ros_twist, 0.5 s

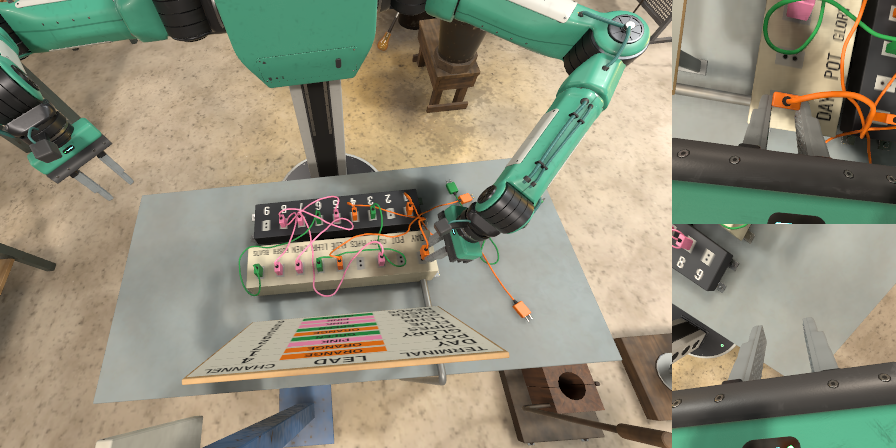R 435 -404 325, 18 19 -97, 69 -72 -1, 38. L 575 232 128, 0 -45 -89, -100 1 0, 24. Camera 818 36 818, -44 -2 -90, 9 99 -7

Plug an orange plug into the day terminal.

right_twist: {linear: {x: 0.000, y: 0.000, z: 0.000}, angular: {x: 0.00, y: 0.00, z: 0.00}}
right_gripper: {position: 0.038}
left_twist: {linear: {x: -0.001, y: 0.000, z: -0.028}, angular: {x: -0.01, y: 0.00, z: 0.00}}
left_gripper: {position: 0.000}
